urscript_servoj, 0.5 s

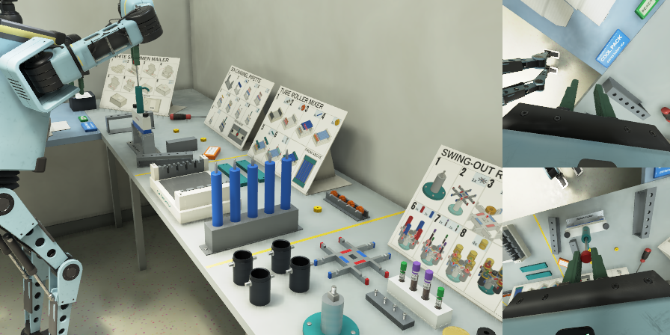R joints 131 22 -94 89 -69 95 88, 484 -82 1158, 0 0 -100, 36 93 0, 18. L joints 95 57 -75 118 86 -98 -29, 418 267 993, -1 1 -100, 100 1 -1, 30. Torso joints 468. Base. Camera -666 -1689 1508, 69 61 -38, 66 -75 0
servoj([2.2854, 0.3915, -1.6373, 1.5469, -1.2107, 1.6599, 1.5291]) # right
rq_move(212) # right
servoj([1.6609, 0.9944, -1.3076, 2.0651, 1.4980, -1.7017, -0.5063]) # left
rq_move(185) # left
set_torso([0.468])
set_base([0.000, 0.000, 0.0000])

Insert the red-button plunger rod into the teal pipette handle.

servoj([2.1903, 0.4140, -1.6869, 1.6247, -1.2999, 1.5588, 1.5636]) # right
rq_move(255) # right
set_base([0.000, 0.000, -0.0001])
